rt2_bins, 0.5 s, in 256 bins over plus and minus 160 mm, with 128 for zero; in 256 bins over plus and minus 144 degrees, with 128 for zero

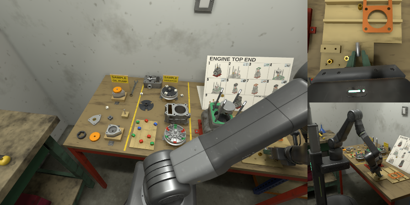R 313 -486 843, 49 7 -87, 13 -99 0, 18. Base. Head 9 46. Camera -90 9 1517, 69 11 -72, 15 -99 0

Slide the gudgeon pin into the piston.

0 128 128 128 128 128 128 255 128 128 128 128 128
